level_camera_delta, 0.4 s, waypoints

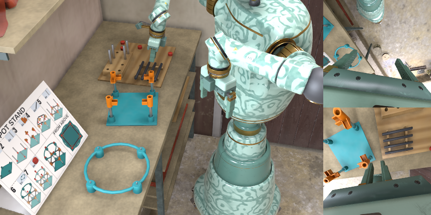R -76 1039 1524, -18 98 4, 20 0 98, 21. L 141 848 978, 0 100 0, 57 0 -82, 110. Base. Camera 1228, -2 66 75, 100 4 0

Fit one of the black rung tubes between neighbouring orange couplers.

R506532534503449495500 L500500500 B500500500
